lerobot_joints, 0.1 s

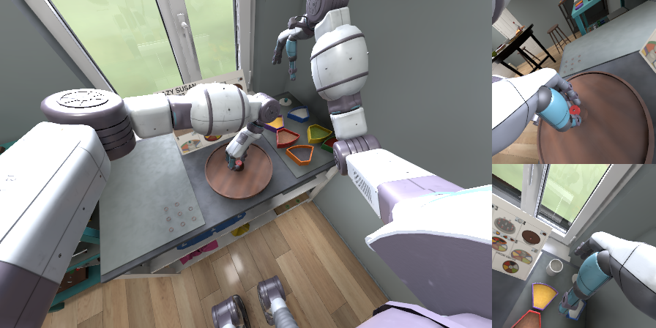R joints 68 32 -1 96 33 -99 4, 808 -437 323, -1 0 -100, 100 0 -1, 119, tips 21 -14 152, 30 130 154, 6 130 155. L joints 107 -2 -105 81 95 -109 -158, 584 -141 91, 1 0 -100, 44 -90 0, 21, tips 20 -35 153, 35 -75 155, 8 -78 155. Torso joints 436. Base. Head -22 56. Camera 202 -26 673, 51 -20 -83, -37 -93 0
{"right_j1.pos": 68.2, "right_j2.pos": 32.3, "right_j3.pos": -0.5, "right_j4.pos": 96.2, "right_j5.pos": 32.6, "right_j6.pos": -99.1, "right_j7.pos": 3.6, "right_grip.pos": 100, "right_thumb_x.pos": 21.3, "right_thumb_y.pos": -13.6, "right_thumb_z.pos": 151.9, "right_index_x.pos": 29.9, "right_index_y.pos": 129.6, "right_index_z.pos": 153.6, "right_middle_x.pos": 5.8, "right_middle_y.pos": 130.2, "right_middle_z.pos": 154.5, "left_j1.pos": 107.4, "left_j2.pos": -1.7, "left_j3.pos": -105.2, "left_j4.pos": 80.7, "left_j5.pos": 95.0, "left_j6.pos": -108.6, "left_j7.pos": -158.5, "left_grip.pos": 18, "left_thumb_x.pos": 19.7, "left_thumb_y.pos": -34.8, "left_thumb_z.pos": 153.2, "left_index_x.pos": 34.6, "left_index_y.pos": -75.4, "left_index_z.pos": 154.8, "left_middle_x.pos": 8.2, "left_middle_y.pos": -78.0, "left_middle_z.pos": 155.1, "t1.pos": 436.4, "forward.pos": 0.0, "left.pos": 0.0, "turn_left.pos": 0.0, "pan.pos": -21.5, "tilt.pos": 56.5}

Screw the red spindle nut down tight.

{"right_j1.pos": 68.2, "right_j2.pos": 32.3, "right_j3.pos": -0.6, "right_j4.pos": 96.1, "right_j5.pos": 32.6, "right_j6.pos": -99.1, "right_j7.pos": 3.6, "right_grip.pos": 100, "right_thumb_x.pos": 21.2, "right_thumb_y.pos": -13.5, "right_thumb_z.pos": 151.9, "right_index_x.pos": 30.0, "right_index_y.pos": 129.5, "right_index_z.pos": 153.6, "right_middle_x.pos": 5.7, "right_middle_y.pos": 130.2, "right_middle_z.pos": 154.5, "left_j1.pos": 107.4, "left_j2.pos": -1.7, "left_j3.pos": -105.2, "left_j4.pos": 80.7, "left_j5.pos": 94.9, "left_j6.pos": -108.6, "left_j7.pos": -158.5, "left_grip.pos": 26, "left_thumb_x.pos": 20.3, "left_thumb_y.pos": -31.2, "left_thumb_z.pos": 153.2, "left_index_x.pos": 34.1, "left_index_y.pos": -82.1, "left_index_z.pos": 154.7, "left_middle_x.pos": 8.7, "left_middle_y.pos": -84.1, "left_middle_z.pos": 154.1, "t1.pos": 436.5, "forward.pos": 0.0, "left.pos": 0.1, "turn_left.pos": 0.0, "pan.pos": -21.4, "tilt.pos": 56.5}
